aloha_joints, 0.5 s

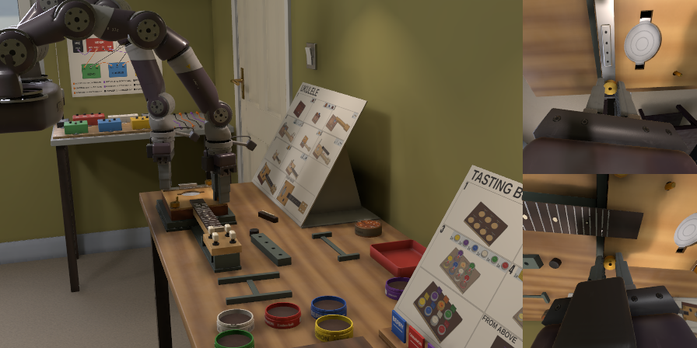R joints -3 65 23 61 1 31 166, 534 -167 71, 0 1 -100, -27 96 1, 22. L joints -27 46 45 70 1 19 -168, 411 8 76, -1 0 -100, -24 -97 0, 22. Torso joints 849. Base. Camera 202 -1829 549, 25 94 -24, 96 -26 -3
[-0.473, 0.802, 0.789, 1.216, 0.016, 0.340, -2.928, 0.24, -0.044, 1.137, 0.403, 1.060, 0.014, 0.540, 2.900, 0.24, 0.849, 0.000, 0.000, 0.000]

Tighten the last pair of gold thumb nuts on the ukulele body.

[-0.471, 0.795, 0.795, 1.222, 0.014, 0.323, -2.924, 0.40, -0.043, 1.136, 0.404, 1.062, 0.015, 0.539, 2.894, 0.40, 0.849, 0.000, 0.000, 0.000]
